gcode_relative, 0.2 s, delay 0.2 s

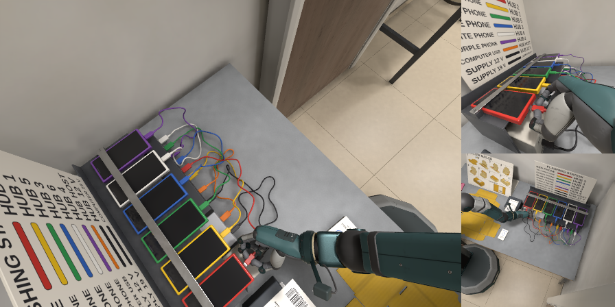R 487 533 114, -3 78 -63, 100 4 0, 1, tips 16 35 106, 19 58 109, 7 45 63. Base. Camera 541 499 719, 27 -16 -95, -64 -76 -5

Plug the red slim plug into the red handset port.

G91 G1 X-0.8 Y0.6 Z0.5 A0.0 B0.0 C0.0 S0.3
M100 (thumb) 0.2 -3.1 2.1
M100 (index) -0.3 3.1 3.0
